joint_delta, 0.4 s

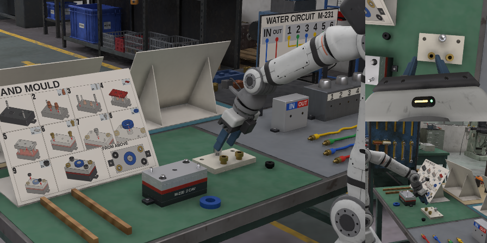R joints 1 -7 126 7 32 -13, 497 5 83, 48 6 -88, 11 -99 -1, 47. Torso joints 261. Base. Camera -574 1113 624, 71 -63 -30, -66 -75 1

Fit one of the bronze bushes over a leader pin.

R498506534432430622500 B500500500
